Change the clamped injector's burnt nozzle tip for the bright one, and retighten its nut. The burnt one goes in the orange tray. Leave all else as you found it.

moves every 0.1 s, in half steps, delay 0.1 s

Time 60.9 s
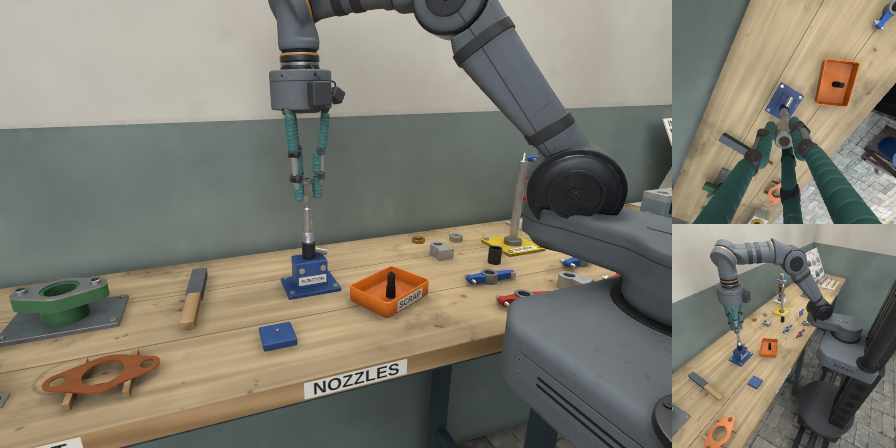C519 R486542421500600500600500503026e538473395

R503518500
R503538500
R501548501
R500548500
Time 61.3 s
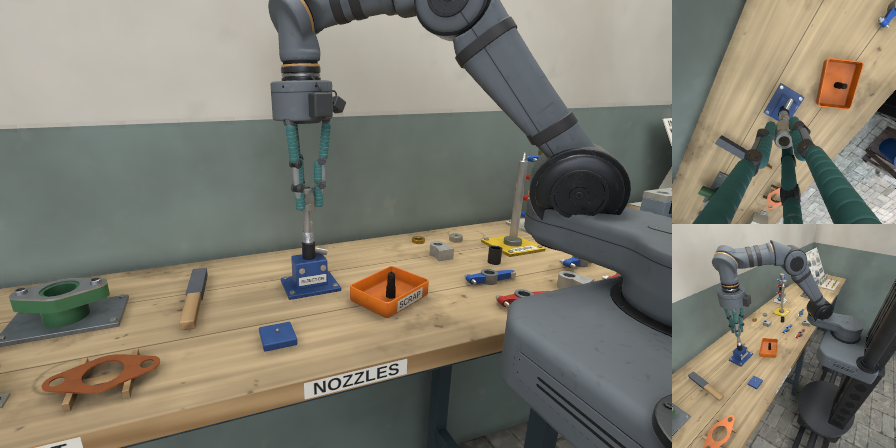C519 R486547421500600500600500503026e539473395

R500540500
R500530500
R500526500
R501524499
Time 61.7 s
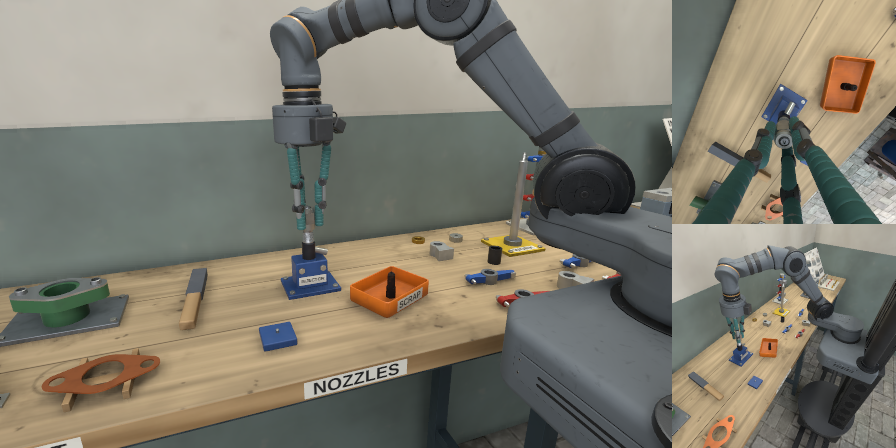C519 R486556421500600500600500503026e539475396

R500514500
R500504500
hold
hold
R500504500500544500500
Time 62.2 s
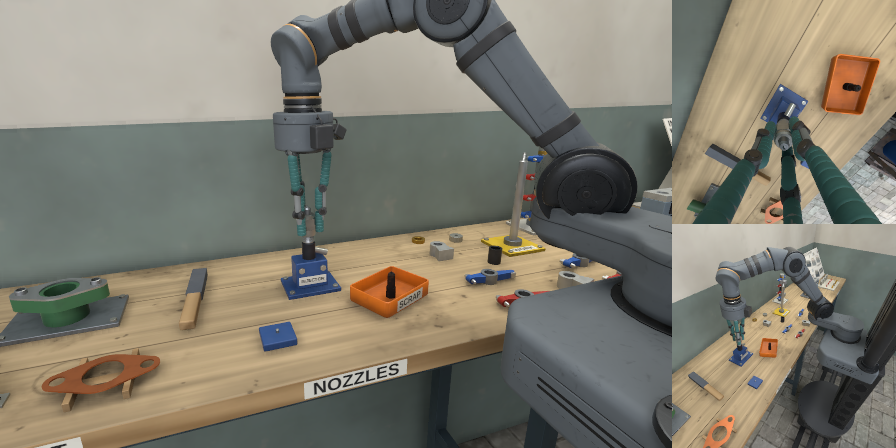C519 R486558421500600500600500503026e539475397

R500504500500590500500
R500504500500606500500
R500504500500606500500
R500504500500608500500e500502503
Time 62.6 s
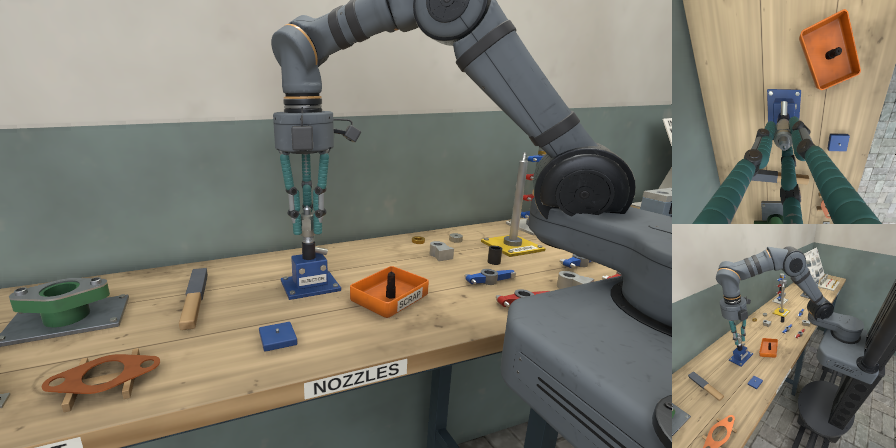C519 R486558421500600500583500444026e539475396

R500504500501608499500
R500504500501608499500
R500504500500608500500
R501504501499608499500
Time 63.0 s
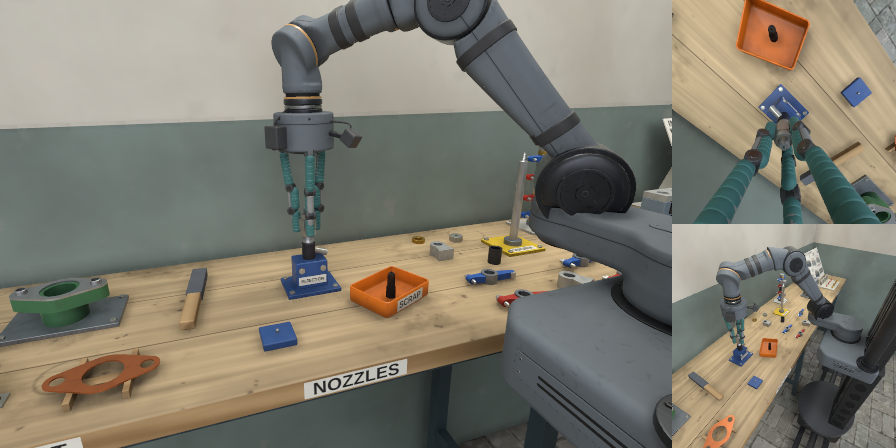C519 R486558421499600500517500401026e539474396

R501504501499606499500
R500504500500606500500
R500504500500608497500
R500504500499610499500
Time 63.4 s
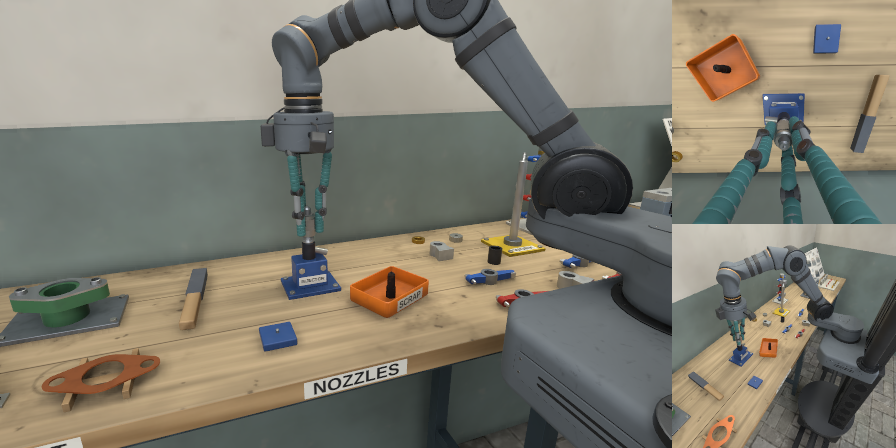C519 R486558421500600500441500419026e538474396

R500504500500608500500
R501504501500608500500
R501504501500608500500
R500504500499608499500
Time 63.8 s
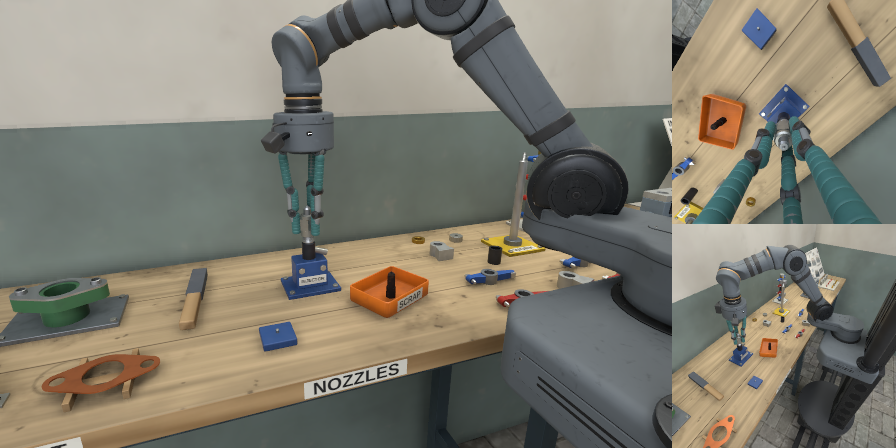C519 R486558421500600500401500487026e538473395

R500504500499608499500e499502501
R500504500500608500500
R500504500500608500500
R500504500499606499500
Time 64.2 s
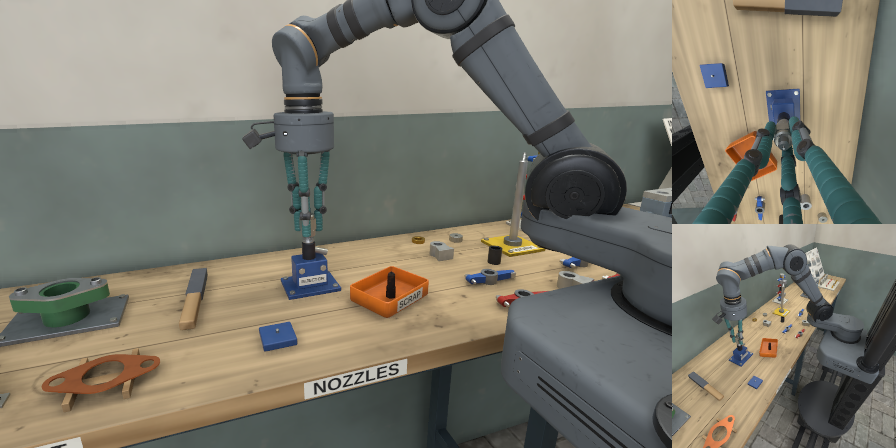C519 R486558421499600500422499562026e538473395

R500504500499608499500
R500504500499608499500
R500504500499608499500
R500504500499608499500
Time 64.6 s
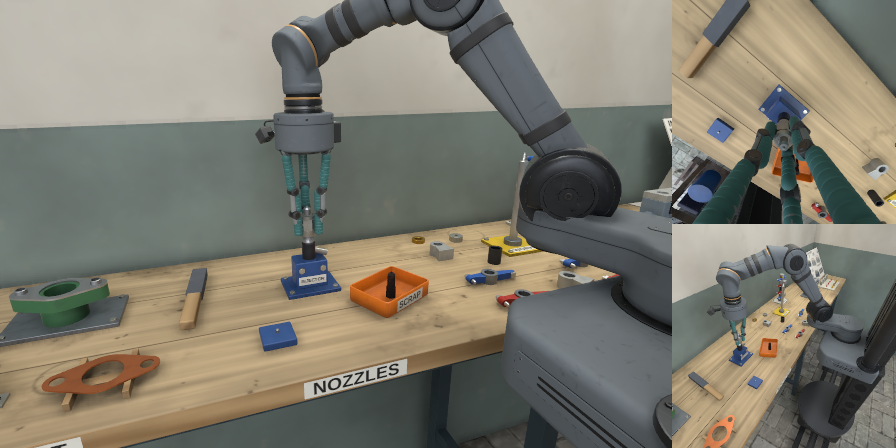C519 R486558421500600500491500600026e537472394

R500504500499600499500
R500504500499564499500
hold
hold
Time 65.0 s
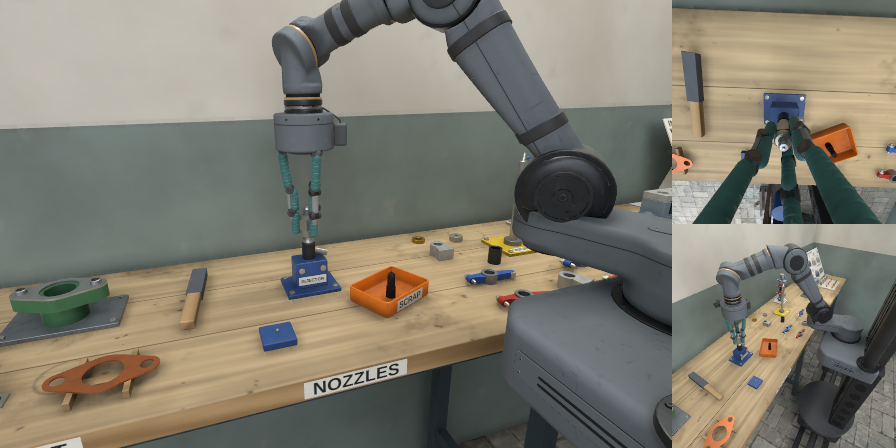C519 R486558421500600500547500589026e536471393

hold
R500504500499500499510
hold
hold
hold
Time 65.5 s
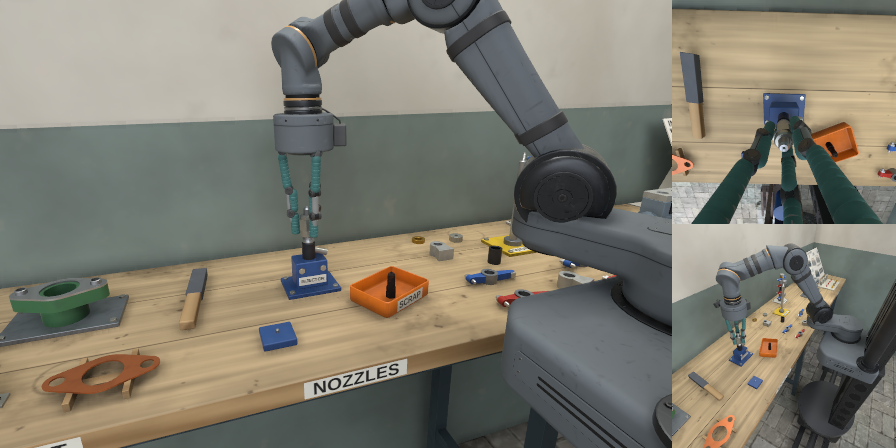C519 R486559421500600500547500588032e536471393

R500498500500476500500
R500498500500434500500
R500498500500404500500
R500498500500396500500
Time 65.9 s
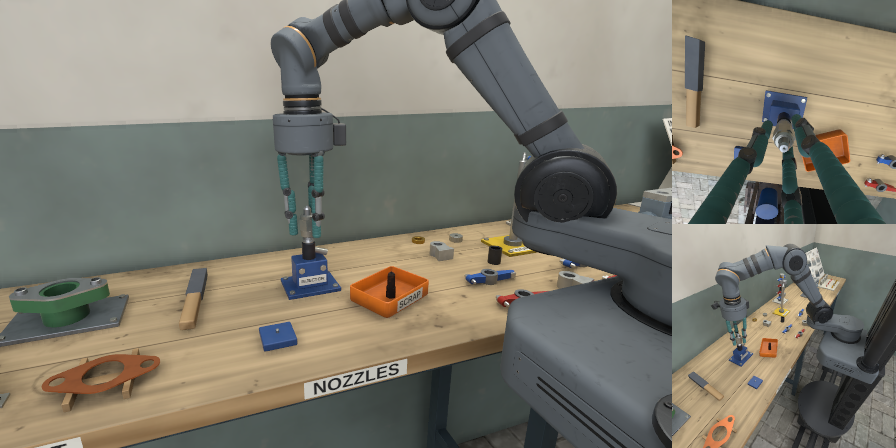C519 R486559421500600500525500597036e536472393

R501500501500394500500
R500500500499394501500
R500498500499394501500
R500498500499392501500e508506509
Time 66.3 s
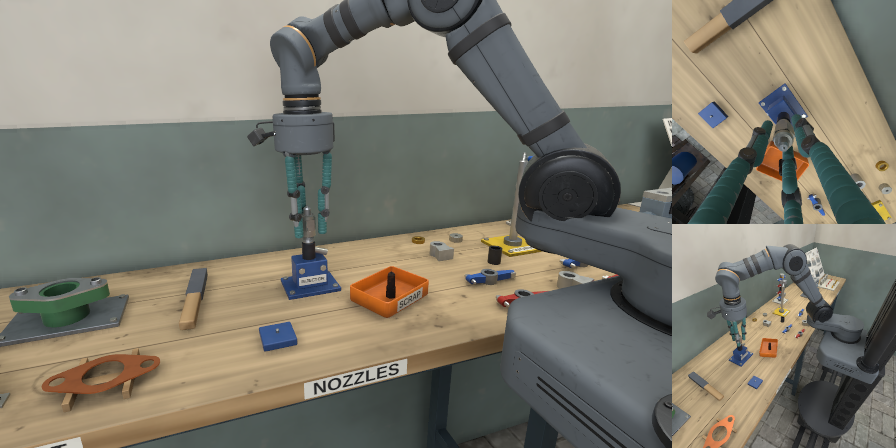C519 R486558421500600500449500586036e537472394

R500500500500394500500
R501502501500394500500
R500500500500394500500
R500500500499394501500
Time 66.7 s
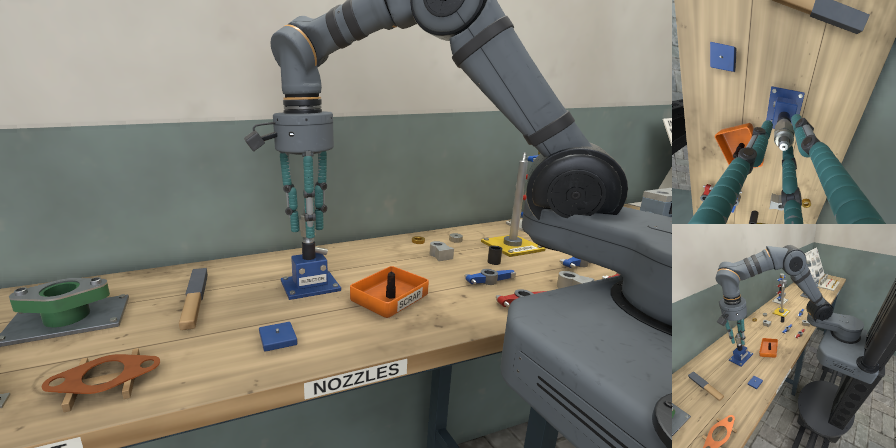C519 R486558421500600500402500522036e538473395

R500500500499394501500
R500500500500394500500
R500500500500394500500
R500500500500394500500
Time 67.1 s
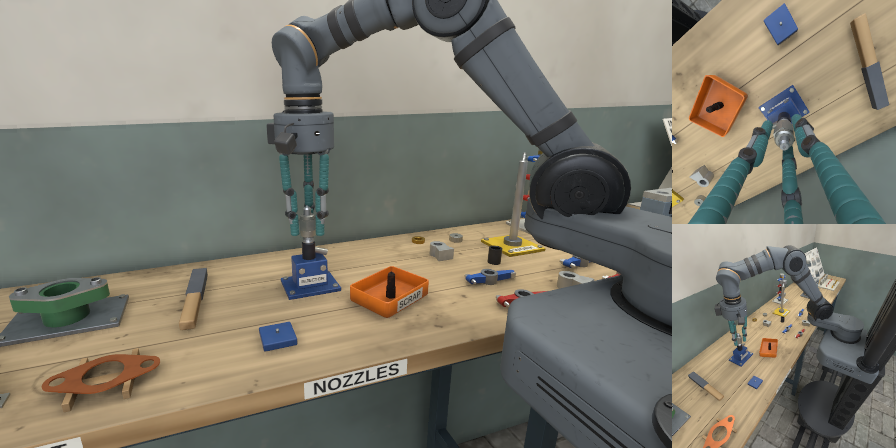C519 R486558421500600500416500445036e538474396

R500500500500394500500
R500500500500394500500
R500500500499394499500
R500500500499394499500
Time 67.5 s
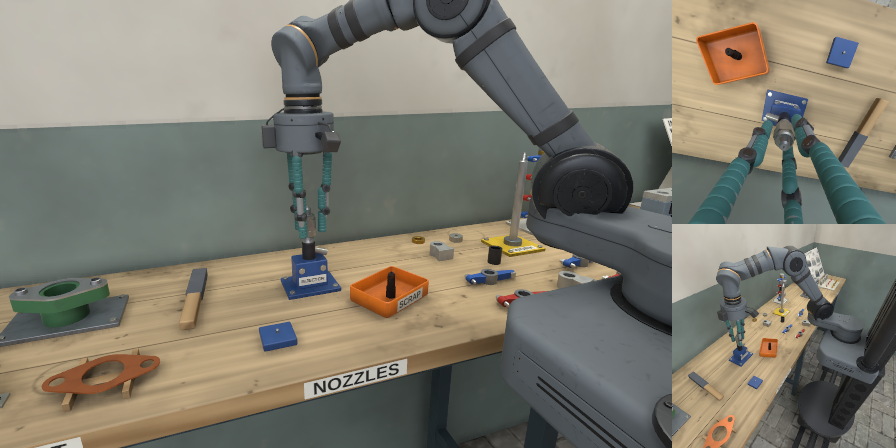C519 R486558421500600500482500402036e539474396

R500502500500392500500
R500500500500392500500
R500500500500394500500
R500500500499394501500
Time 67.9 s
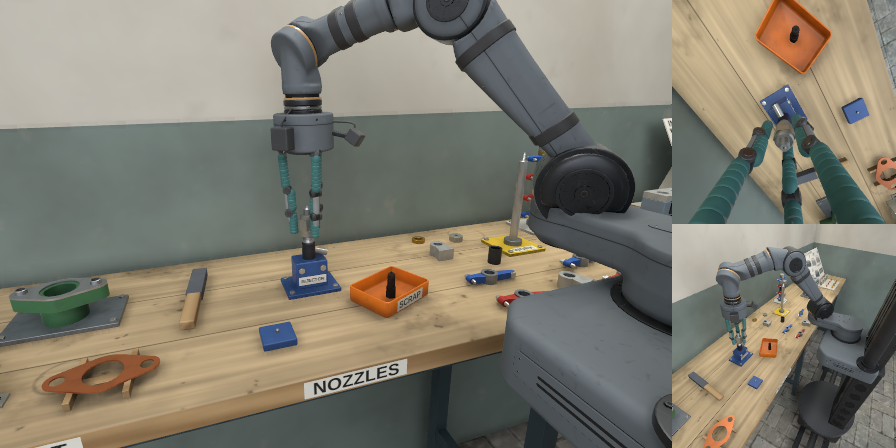C519 R486558421500600500559500419036e538475396

R500500500499394501500
R500500500500394500500
R499500499500420500483
R497500500
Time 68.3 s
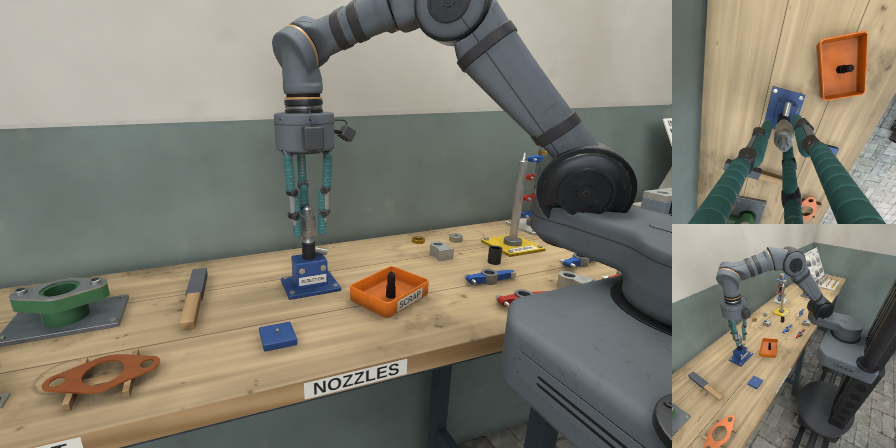C519 R486558421500600500599500486036e539475397

R497500500500520500500
R500500500501570499500
R499500499501598499500
R499500499500606500500e501504501
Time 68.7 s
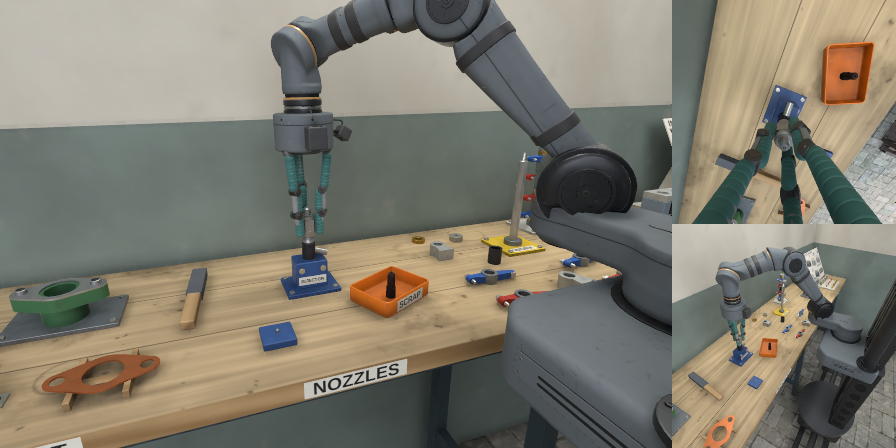C519 R486558421500600500598500478026e538475396

R499500499500606500500
R500500500500606500490
R499500499500608500500
R499500499500606500500
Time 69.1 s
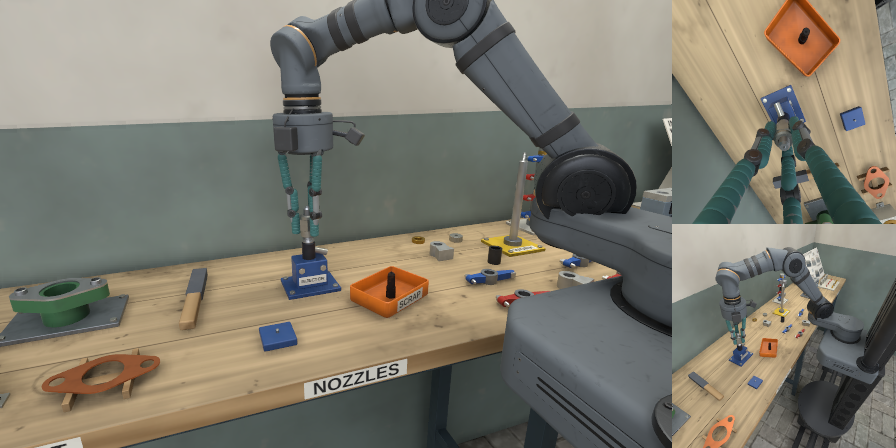C519 R486558421500600500552500415026e538475397

R499500499500606500500
R499500499500606500500
R499500499501606499500
R499500499501604499500
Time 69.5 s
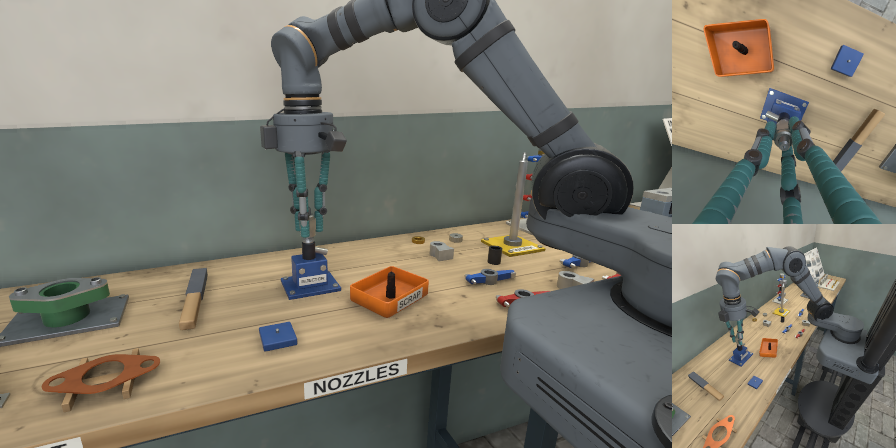C519 R486558421500600500474500403026e538474396

R499500499500604500500
R499500499500606500500
R499500499500606500500
R499500499500606500500
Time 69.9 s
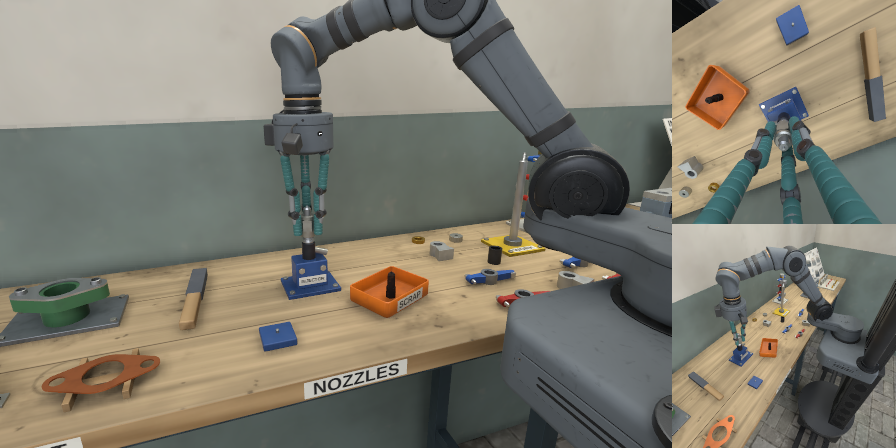C519 R486558421500600500413500451026e538474395

R499500499500606500500
R499500499501604499500e500502503
R499500499501606499500
R497500500500606500500
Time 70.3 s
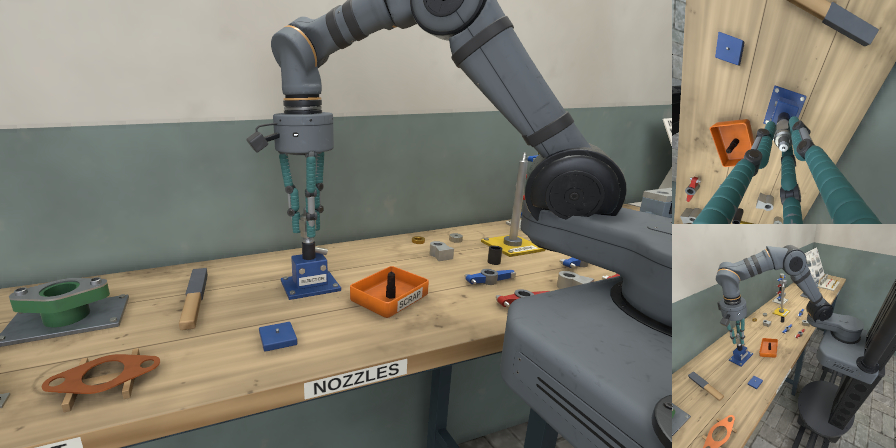C519 R486558421500600500404500528026e538473395

R499500499500606500500
R499500499500604500500
R497500500500604500500
R497500500500606500500
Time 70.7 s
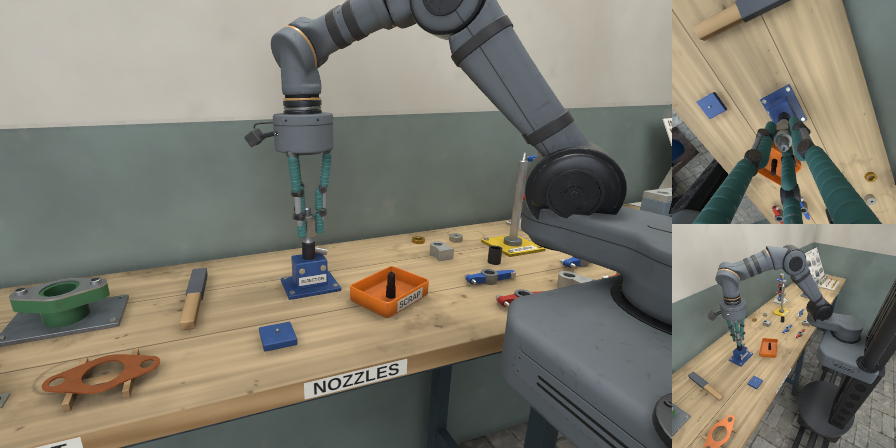C519 R486558421500600500454500589026e537473395

R497500500501606499500
R497500500501606499500
R497500500500582500510
R499500501500538500500
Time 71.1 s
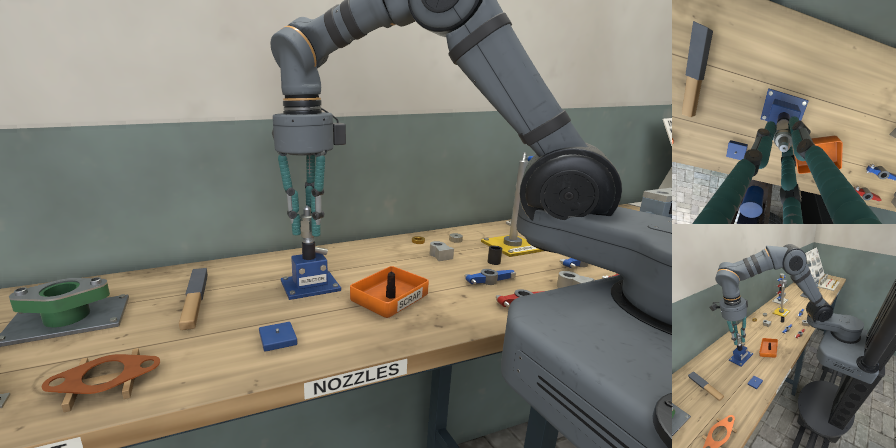C519 R486559421500600500531500595026e536472394

R499500501500510500500
hold
hold
hold
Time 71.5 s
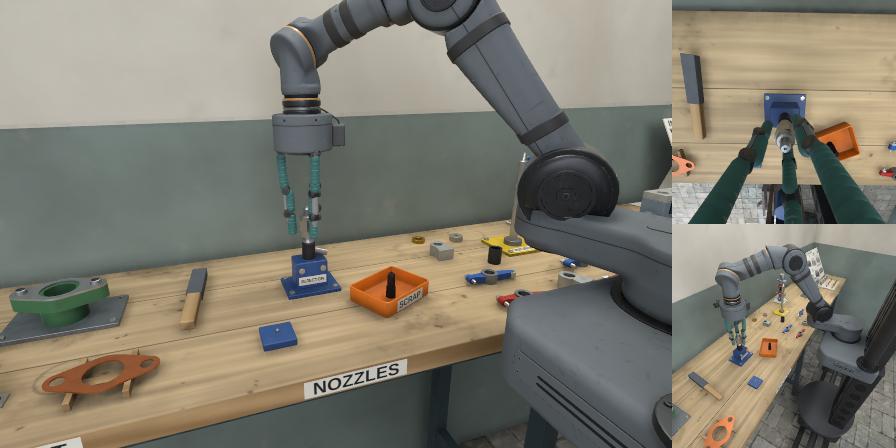C519 R486559421500600500547500588036e536472394

hold
hold
R501500499500454500500
R500500500500410500500
R500500500500396500500
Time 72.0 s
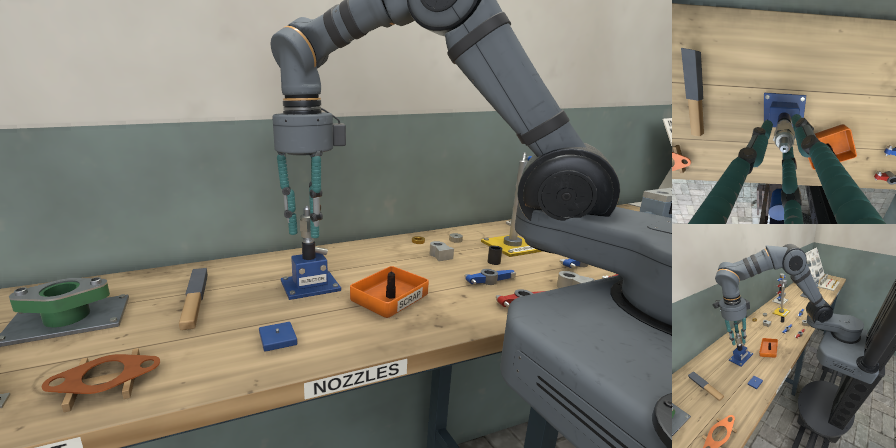C519 R486559421500600500535500594036e536472394

R499500499500394500500
R500500500500394500500
R500500500499394501500
R500500500499394501500
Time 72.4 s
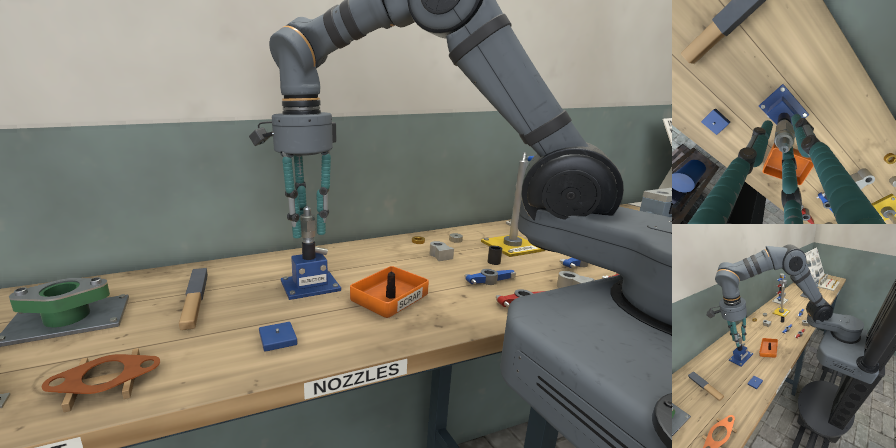C519 R486559421500600500457500590036e537473394

R500500500500394500500
R500500500500394500500
R500500500500394500500
R500500500500394500500
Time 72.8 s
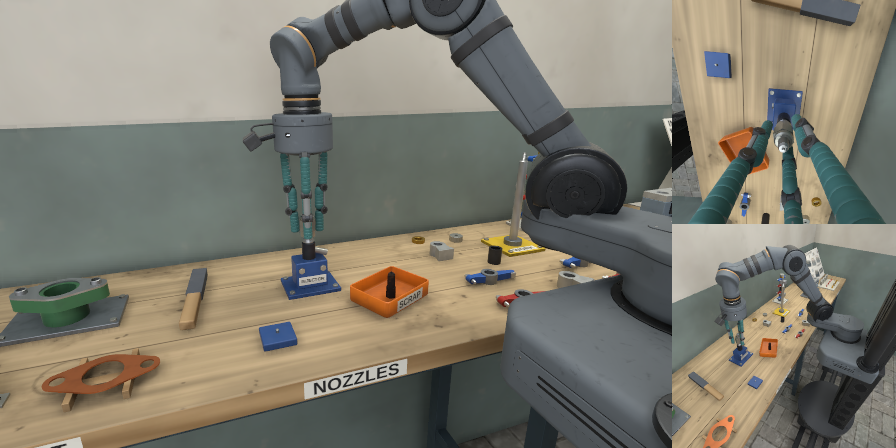C519 R486559421500600500405500532036e537473395

R500500500499394501500
R500500500499392501500
R500500500500392500500
R500500500500394500500
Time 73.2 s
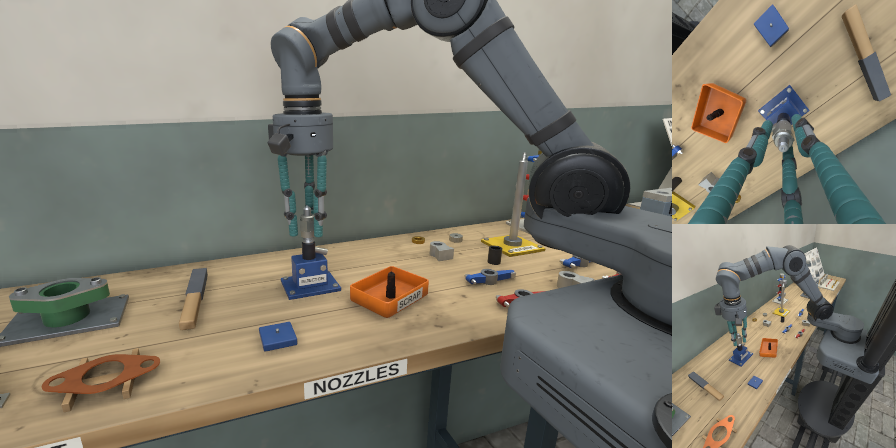C519 R486559421500600500412500453036e538473396

R500500500500394500500
R500500500500394500500
R500500500500394500500
R500500500499394499500
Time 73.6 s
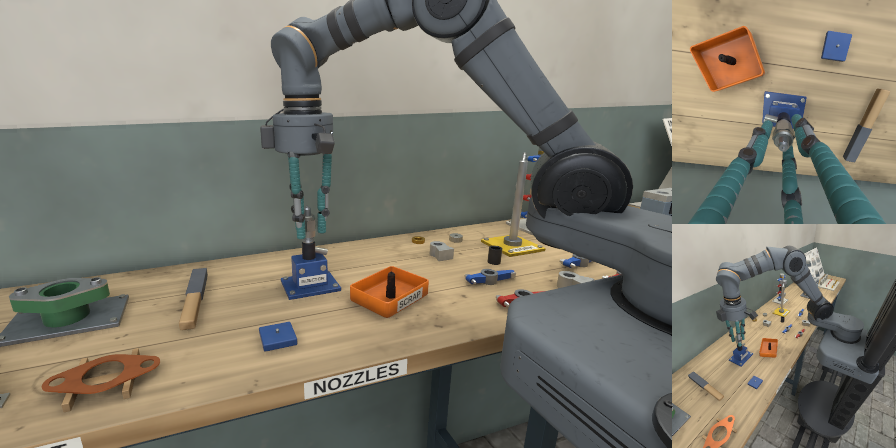C519 R486559421500600500472500404036e538474396

R500500500499394499500
R500500500500394500500
R500500500500394500500
R500500500500394500500
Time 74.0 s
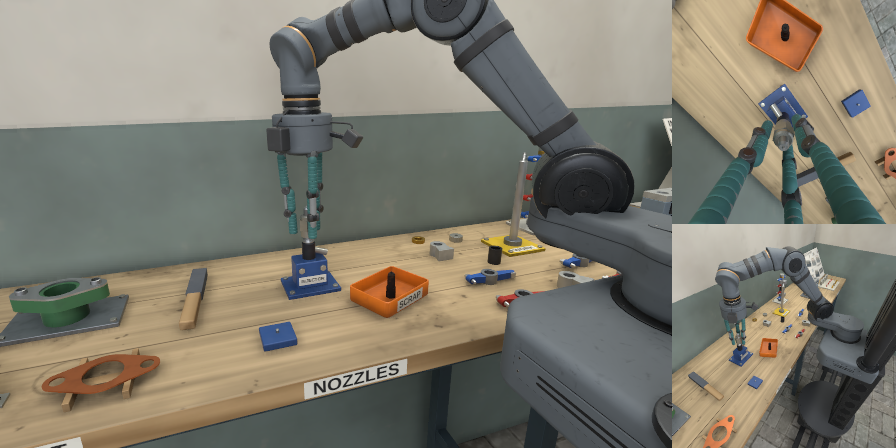C519 R486559421500600500550500414036e538474396

R500500500500394500500
R500500500500394500500
R500500500500402500483e501508504
R500500500500444500500
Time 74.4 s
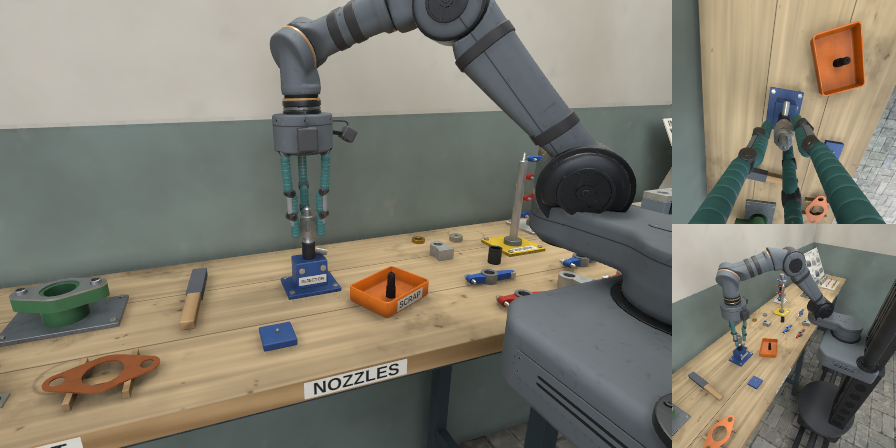C519 R486558421500600500597500477036e538475396

R500500500499492501500
R500500500500546500500
R499500499500586500500
R499500499500604500500
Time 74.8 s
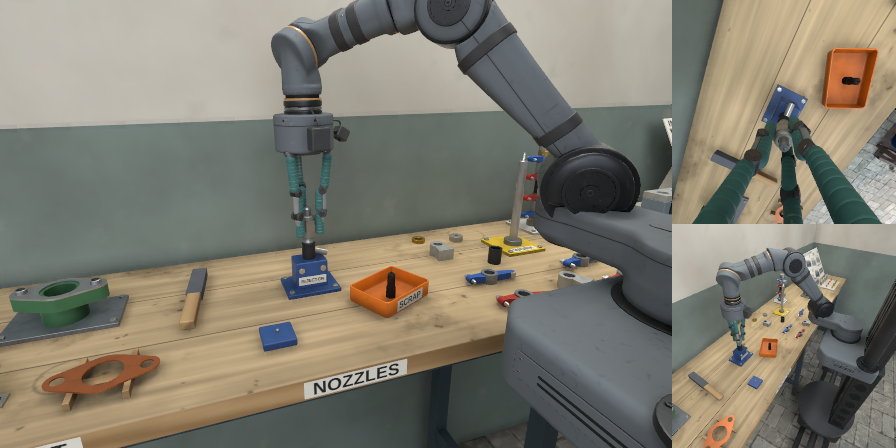C519 R486559421500600500599500486027e539476397

R500500500500606500500
R500500500500606500490
R499500499500606500500
R499500499500606500500
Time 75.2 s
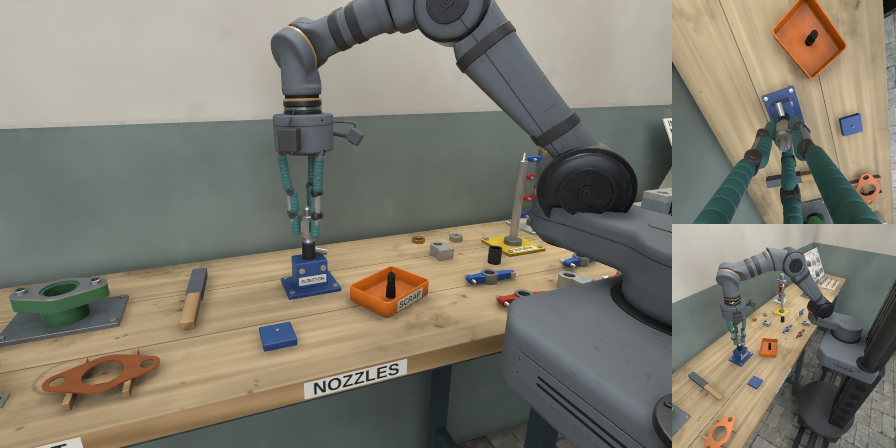C519 R486559421500600500560500420026e539475397

R499500499500604500500
R499500499500604500500
R499500499500606500500
R499500499500606500500
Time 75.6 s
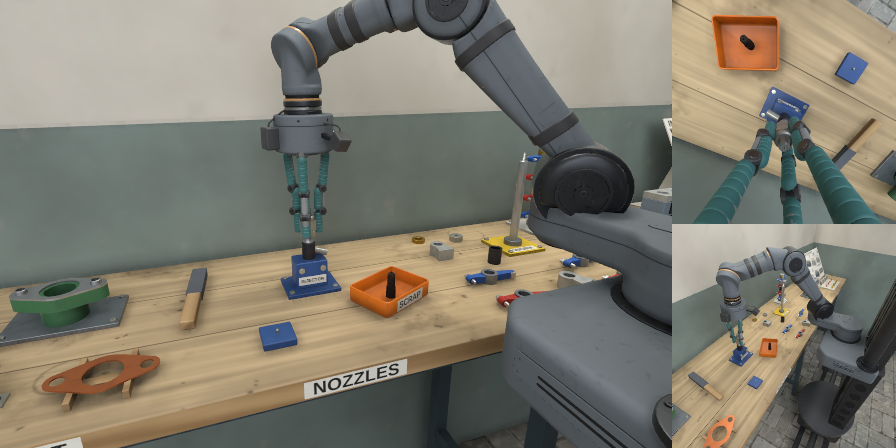C519 R486559421500600500485500401026e538474396

R499500499500606500500
R499500499500606500500
R499500499501606499500
R499500499500606500500e499504501
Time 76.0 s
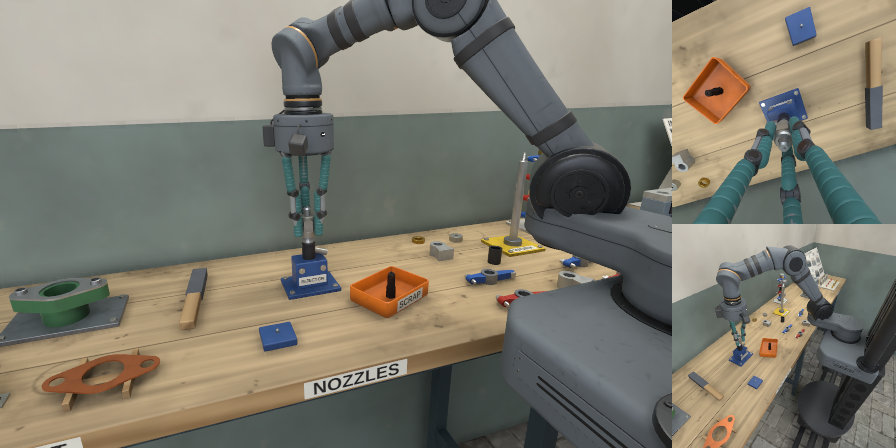C519 R486559421500600500418500442026e538473396

R499500499500606500500
R500500500500604500500
R499500499500606500500
R499500499500606500500
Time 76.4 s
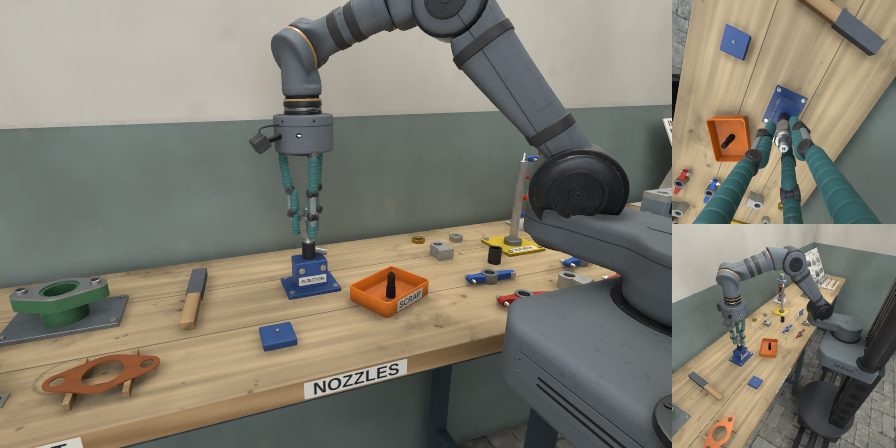C519 R486559421500600500402500518026e538474395

R499500499500606500500
R499500499500606500500
R499500499500604500500
R497500500500606500500
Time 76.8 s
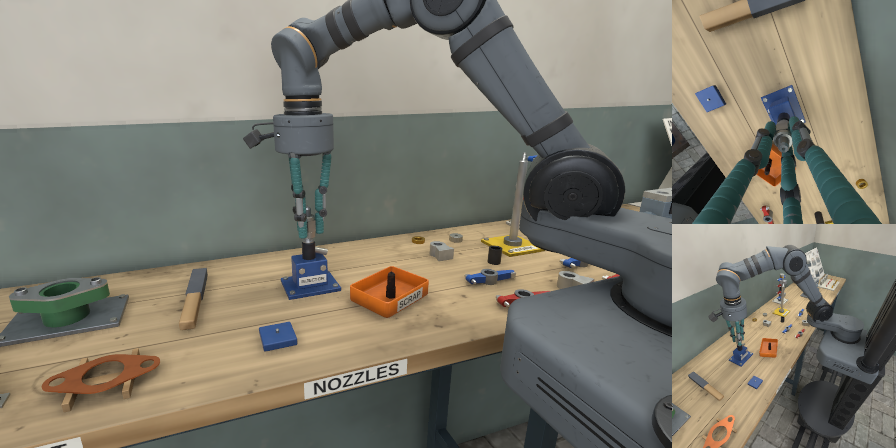C519 R486559421500600500445500583026e537473395

R497500500500606500500
R497500500500606500500
R497500500500598500510
R497500500500560500500
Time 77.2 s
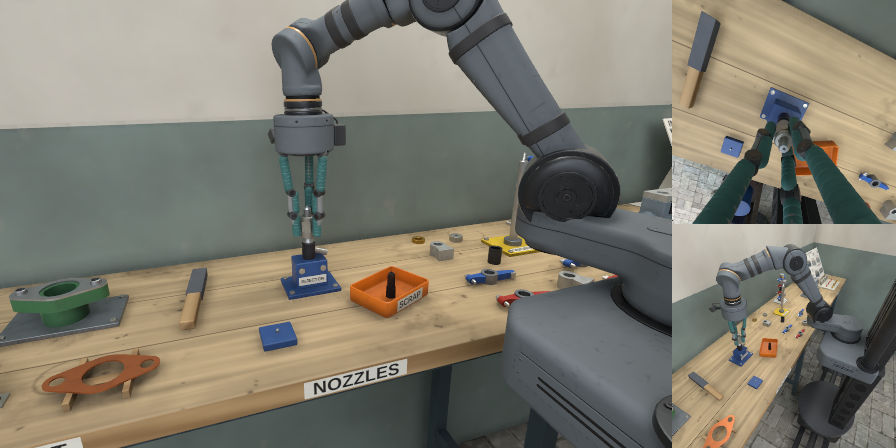C519 R486559421500600500522500598026e537472394

R500500500499522499500
hold
R501500501
hold
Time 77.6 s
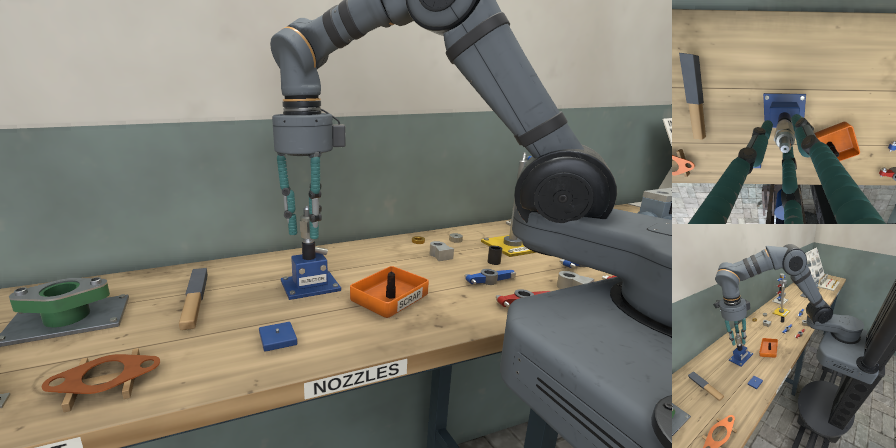C519 R486559421500600500547500588036e536472393

hold
R500500500500454500500
R500500500500410500500
R500500500500394500500
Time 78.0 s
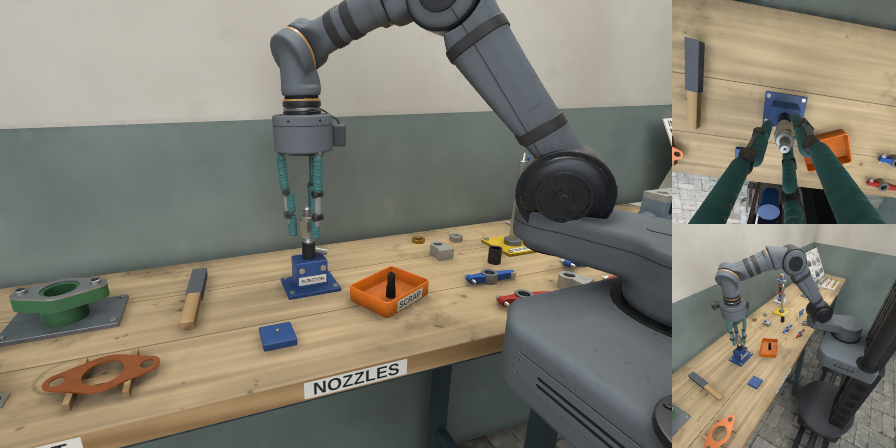C519 R486559421500600500525500597036e536472393

R500500500500394500500
R500500500500394500500
R500500500499394501500
R500500500499394501500
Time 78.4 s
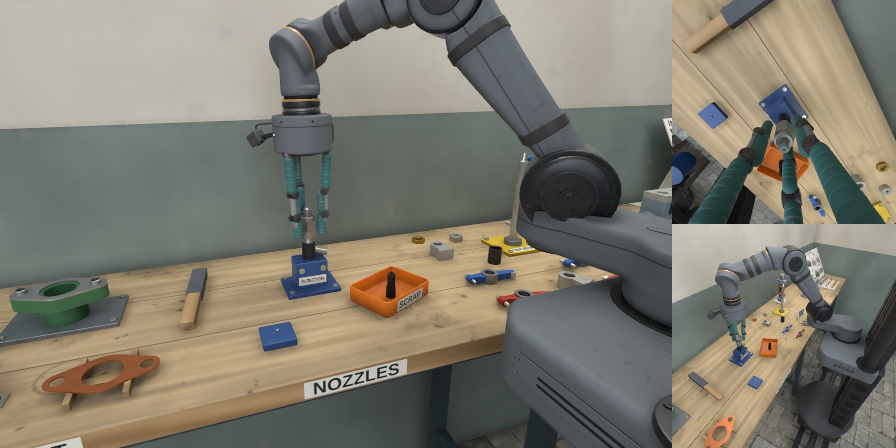C519 R486559421501600500448500586036e536473394

R500500500499394501500
R500500500500394500500
R500500500500394500500
R500500500500394500500
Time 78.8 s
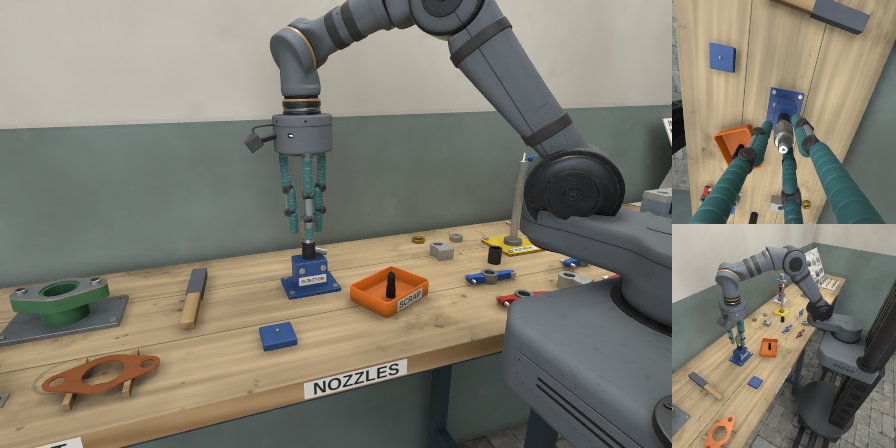C519 R486559421500600500402500522036e537473395

R500500500499392501500
R500500500499392501500
R501500501500394500500
R500500500500394500500
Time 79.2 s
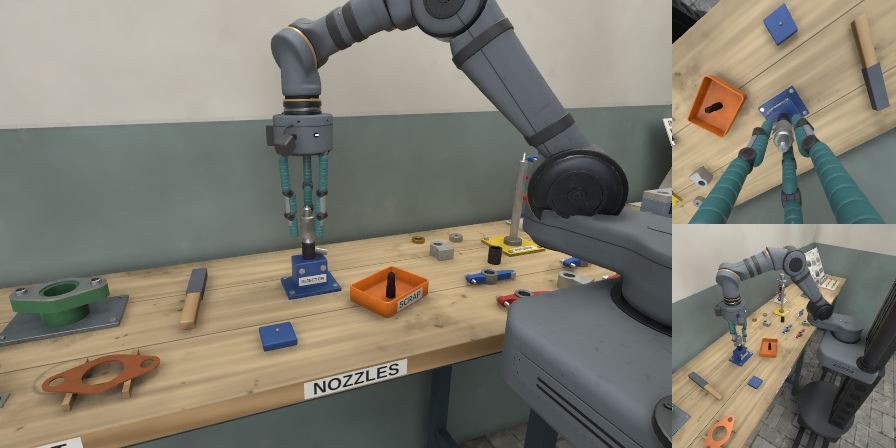C519 R486559421500600500417500444036e538474395

R500500500500394500500
R500500500500394500500
R500500500500394500500
R500500500500394500500
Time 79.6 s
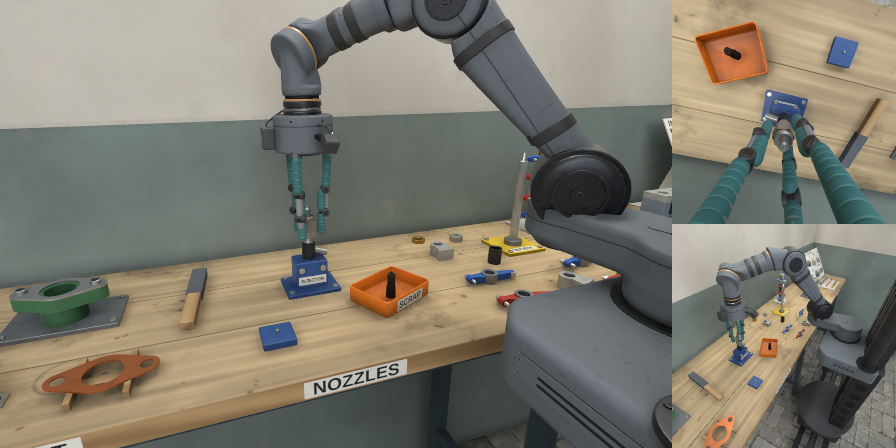C519 R486559421500600500482500402036e538474396

R500500500500394500500
R500500500499394499500
R500500500499394499500
R500500500500394500500
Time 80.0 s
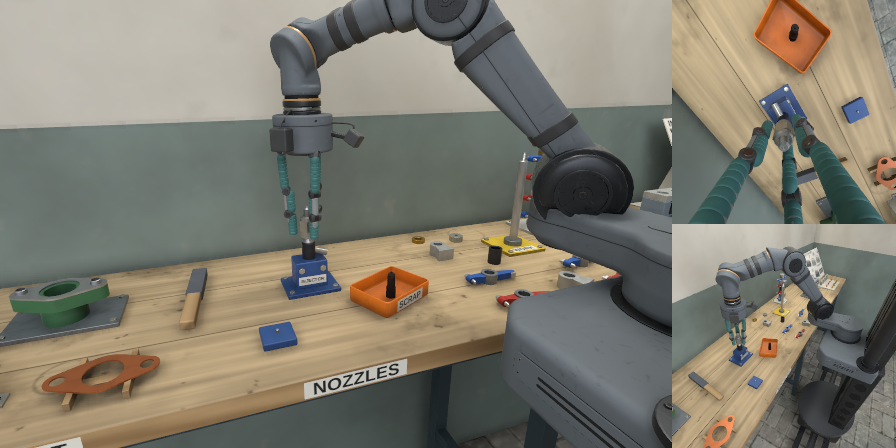C519 R486559421500600500559500419036e538475396

R500500500500394500500
R500500500500394500500
R500500500499402501483
R500500500499442501500
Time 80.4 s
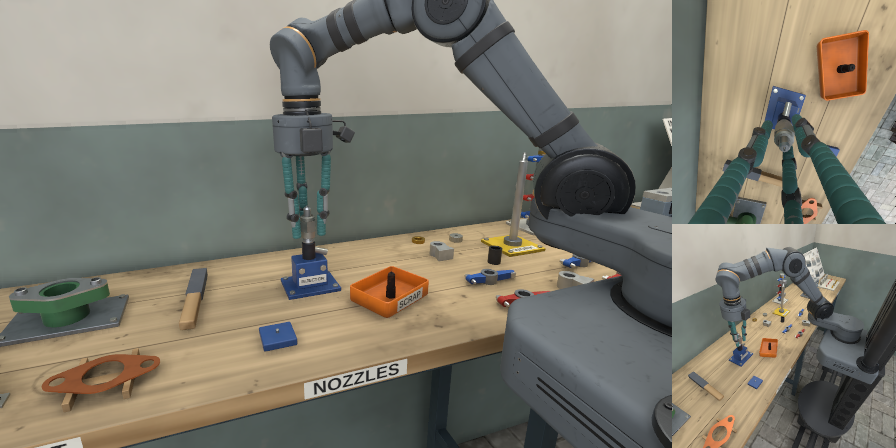C519 R486559421500600500599500485036e538475396

R500500500500494500500
R500500500501546499500e503506503
R500500500501586499500
R500500500500604500500
